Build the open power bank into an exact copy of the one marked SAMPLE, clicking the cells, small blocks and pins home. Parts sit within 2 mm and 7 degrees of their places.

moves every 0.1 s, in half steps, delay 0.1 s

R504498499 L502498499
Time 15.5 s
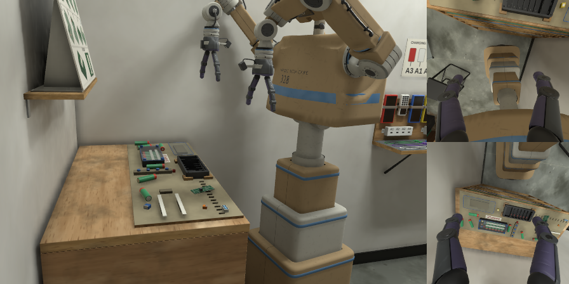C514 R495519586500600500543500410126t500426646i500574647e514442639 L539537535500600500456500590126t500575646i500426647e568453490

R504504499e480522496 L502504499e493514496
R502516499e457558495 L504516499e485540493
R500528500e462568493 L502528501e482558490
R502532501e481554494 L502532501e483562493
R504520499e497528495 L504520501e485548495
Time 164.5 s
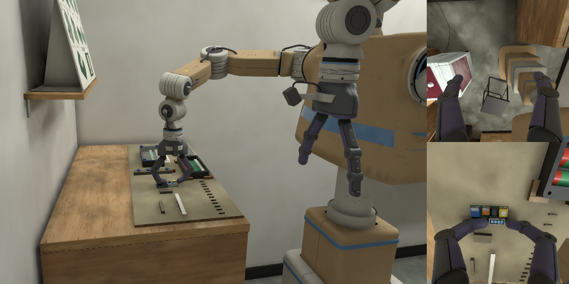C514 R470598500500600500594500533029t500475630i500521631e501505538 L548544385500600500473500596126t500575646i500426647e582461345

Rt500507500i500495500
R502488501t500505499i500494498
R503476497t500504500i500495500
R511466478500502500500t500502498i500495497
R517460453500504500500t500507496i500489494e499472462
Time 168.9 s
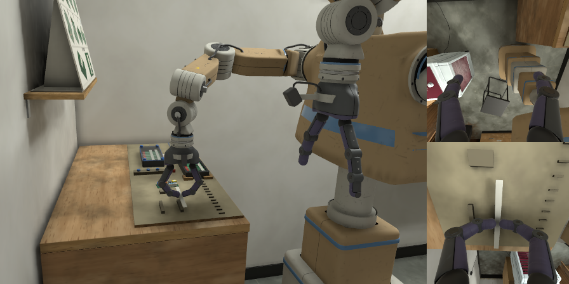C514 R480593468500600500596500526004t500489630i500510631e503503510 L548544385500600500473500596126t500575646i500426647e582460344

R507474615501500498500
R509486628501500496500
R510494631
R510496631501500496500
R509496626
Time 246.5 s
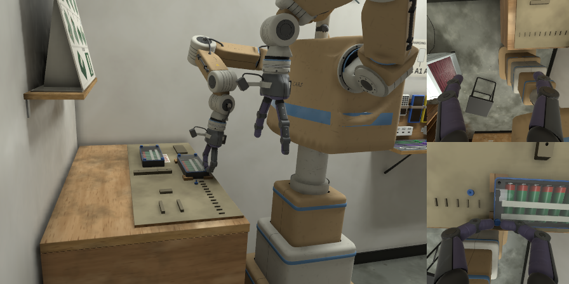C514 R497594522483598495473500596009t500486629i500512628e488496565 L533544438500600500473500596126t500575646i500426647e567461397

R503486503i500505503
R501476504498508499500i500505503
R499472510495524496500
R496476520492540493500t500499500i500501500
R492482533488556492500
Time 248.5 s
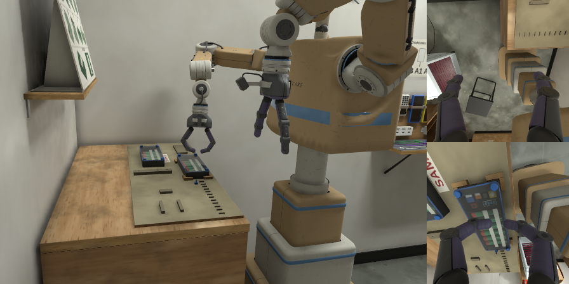C514 R487588553498599483600502500017t500483630i500517631e492499614 L533544438500600500473500596126t500575646i500426647e567461397

R499498504500506500500
hold
hold
hold
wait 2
R502496499
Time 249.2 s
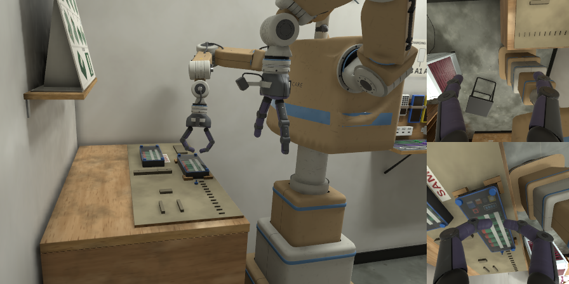C514 R486588554498599483600501492017t500483630i500517631e493499616 L533544438500600500473500596126t500575646i500426647e567461397

hold
R504498499
hold
hold
B500501504
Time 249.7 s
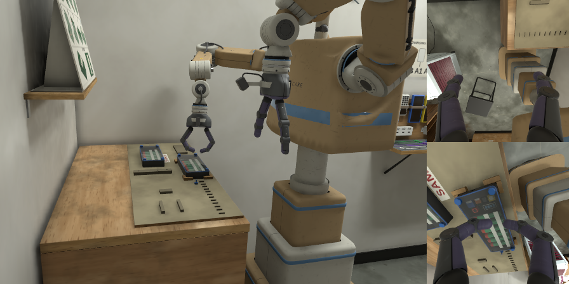C514 R487588554498599483600501492017t500483630i500517631e493499615 L533544438500600500473500596126t500575646i500426647e567461397

B499505516
B498510533
B497514549
B496517560
R502496499 B496519566
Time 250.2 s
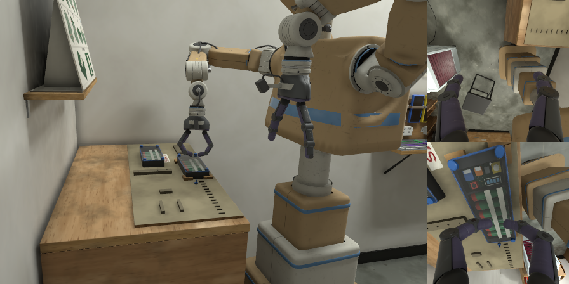C514 R486588539500598483600501504017t500483630i500517631e486499603 L544544429500600500463500593126t500575646i500426647e580461393

B496520567
B496518560
B497515551
B498511537
B499505519
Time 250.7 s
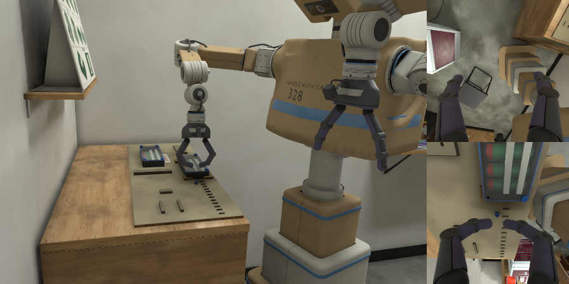C514 R488588509504599483597501525017t500483630i500517631e475499571 L570544414500600500443500582126t500575646i500426647e613461387

hold
hold
hold
hold
R504500499494500498500
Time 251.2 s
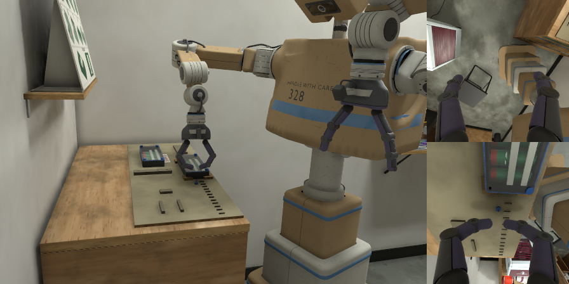C514 R488588507504599483596501527017t500483630i500517631e473499566 L572544414500600500442500581126t500575646i500426647e618461387

R502506501489500496500
R501516502477500493500
R504524501466502489500
R503522503465502491500
R501518502469502493500
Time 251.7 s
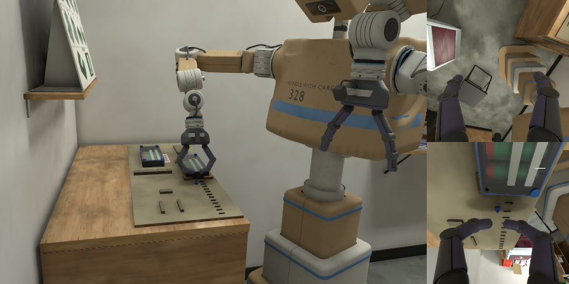C514 R489592506510593465596500526017t500483630i500517631e475505578 L572544414500600500442500581126t500575646i500426647e618461387

R502512501478500495500
R502508501487500496500
R502510501492500498500
R502514501
R502516501
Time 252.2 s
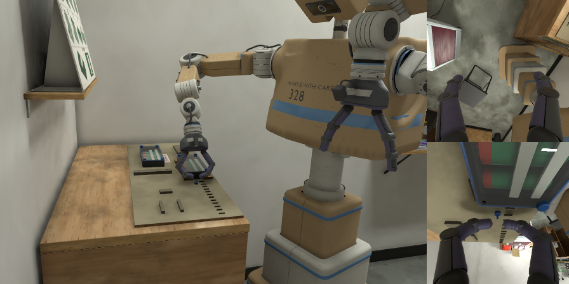C514 R489596506513587452596500526017t500483630i500517631e479510589 L572544414500600500442500581126t500575646i500426647e618461387

R502512501
R504510501
R502506501t500505500i500495500
hold
R502498501i500495500
